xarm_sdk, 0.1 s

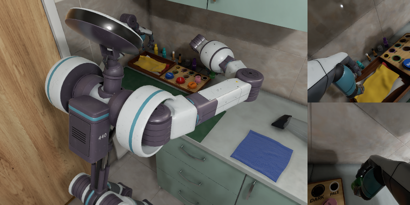R 849 -80 114, 0 -1 -100, 72 -69 0, 27, tips 21 35 153, 31 82 155, 5 82 154. L 817 419 166, 0 1 -100, -97 25 0, 31, tips 21 -32 153, 30 -84 155, 6 -84 154. Base. Camera -392 -560 1004, 59 46 -66, 58 -81 -5
right.set_servo_cartesian([848.5, -79.7, 114.3, 179.9, 0.4, 46.2])
right.set_gripper_position(190)
right.move_thumb(21.0, 35.0, 152.9)
right.move_index(30.7, 82.0, 154.7)
right.move_middle(5.4, 81.9, 154.1)
left.set_servo_cartesian([816.8, 419.4, 165.9, -179.9, 0.4, -104.3])
left.set_gripper_position(220)
left.move_thumb(21.4, -32.5, 153.0)
left.move_index(29.7, -83.6, 154.9)
left.move_middle(5.7, -83.8, 154.3)
base.move(0.0, 0.0, 0.0)

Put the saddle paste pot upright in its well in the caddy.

right.set_servo_cartesian([844.0, -38.0, 113.3, 179.9, -0.1, 48.2])
right.set_gripper_position(85)
right.move_thumb(22.9, 52.6, 148.0)
right.move_index(29.9, 69.9, 151.6)
right.move_middle(6.1, 76.6, 152.4)
left.set_servo_cartesian([816.6, 419.3, 165.9, -179.9, 0.4, -104.3])
left.set_gripper_position(221)
left.move_thumb(21.5, -32.3, 153.1)
left.move_index(29.7, -83.2, 154.8)
left.move_middle(5.6, -83.4, 153.9)
base.move(-0.1, 0.0, 0.0)
